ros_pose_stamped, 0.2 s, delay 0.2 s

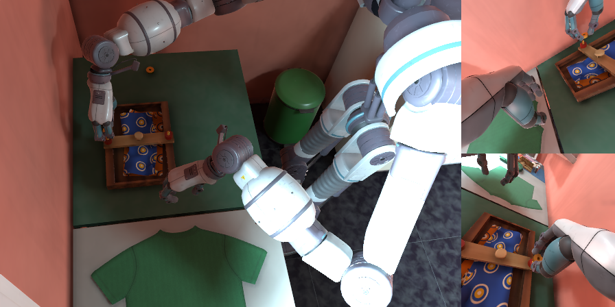R 742 -85 109, 0 0 -100, 26 97 0, 18, tips 21 37 153, 34 74 154, 10 78 154. L 533 170 135, -1 0 -100, -100 -9 1, 43, tips 21 -27 153, 34 -90 154, 9 -90 154. Base. Camera 619 727 1349, -17 -48 -86, -98 16 11
right_pose: {position: {x: 0.7420, y: -0.0850, z: 0.1088}, orientation: {x: -0.130, y: -0.992, z: -0.001, w: 0.001}}
right_gripper: {position: 0.0180}
right_thumb: {thumb_x: 0.0212, thumb_y: 0.0375, thumb_z: 0.1534}
right_index: {index_x: 0.0335, index_y: 0.0741, index_z: 0.1545}
right_middle: {middle_x: 0.0095, middle_y: 0.0776, middle_z: 0.1543}
left_pose: {position: {x: 0.5328, y: 0.1696, z: 0.1346}, orientation: {x: 0.738, y: -0.675, z: -0.003, w: 0.003}}
left_gripper: {position: 0.0428}
left_thumb: {thumb_x: 0.0211, thumb_y: -0.0265, thumb_z: 0.1533}
left_index: {index_x: 0.0338, index_y: -0.0896, index_z: 0.1543}
left_middle: {middle_x: 0.0087, middle_y: -0.0899, middle_z: 0.1541}
base: {forward: 0.0000, left: 0.0000, turn_left: 0.000}

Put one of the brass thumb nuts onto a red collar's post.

right_pose: {position: {x: 0.7446, y: -0.0821, z: 0.0979}, orientation: {x: -0.130, y: -0.992, z: -0.002, w: 0.000}}
right_gripper: {position: 0.0028}
right_thumb: {thumb_x: 0.0232, thumb_y: 0.0558, thumb_z: 0.1482}
right_index: {index_x: 0.0325, index_y: 0.0669, index_z: 0.1524}
right_middle: {middle_x: 0.0088, middle_y: 0.0681, middle_z: 0.1507}
left_pose: {position: {x: 0.5332, y: 0.1694, z: 0.1349}, orientation: {x: 0.738, y: -0.675, z: -0.003, w: 0.002}}
left_gripper: {position: 0.0434}
left_thumb: {thumb_x: 0.0211, thumb_y: -0.0263, thumb_z: 0.1533}
left_middle: {middle_x: 0.0086, middle_y: -0.0899, middle_z: 0.1540}
base: {forward: -0.0001, left: 0.0000, turn_left: 0.000}
